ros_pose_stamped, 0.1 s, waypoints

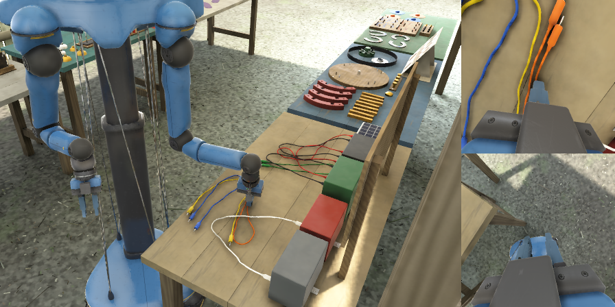R 309 -142 117, 40 0 -91, 0 -100 0, 30. L 278 452 18, -16 9 -98, 52 85 0, 0. Base. Camera 1398 28 1079, -79 24 -57, 26 96 4
right_pose: {position: {x: 0.3088, y: -0.1420, z: 0.1174}, orientation: {x: 0.978, y: 0.000, z: 0.207, w: 0.001}}
right_gripper: {position: 0.0300}
left_pose: {position: {x: 0.2784, y: 0.4521, z: 0.0182}, orientation: {x: -0.270, y: -0.959, z: -0.024, w: 0.088}}
left_gripper: {position: 0.0000}
base: {forward: 0.0000, left: 0.0000, turn_left: 0.000}

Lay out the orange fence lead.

right_pose: {position: {x: 0.3095, y: -0.1418, z: 0.1175}, orientation: {x: 0.978, y: 0.000, z: 0.207, w: 0.001}}
left_pose: {position: {x: 0.2882, y: 0.4459, z: 0.0173}, orientation: {x: -0.270, y: -0.959, z: -0.023, w: 0.086}}
left_gripper: {position: 0.0004}
base: {forward: 0.0004, left: 0.0002, turn_left: 0.000}
